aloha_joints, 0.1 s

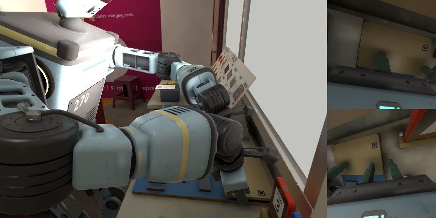R joints 113 47 -102 92 -95 53 -135, 604 -235 55, 33 24 -91, 8 -97 -23, 40. L joints 106 -8 -94 55 -113 74 -112, 612 -86 45, 36 -2 -93, 0 -100 2, 0. Torso joints 437. Base. Camera 491 -656 460, -16 90 -40, 99 15 -4
[1.846, -0.136, -1.643, 0.968, -1.978, 1.286, -1.962, 0.00, 1.966, 0.824, -1.787, 1.607, -1.665, 0.929, -2.363, 0.36, 0.437, 0.000, 0.000, 0.000]

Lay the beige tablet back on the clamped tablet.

[1.834, -0.158, -1.629, 0.934, -1.971, 1.257, -1.968, 0.00, 1.967, 0.824, -1.787, 1.606, -1.664, 0.929, -2.365, 0.36, 0.436, 0.000, 0.000, 0.000]
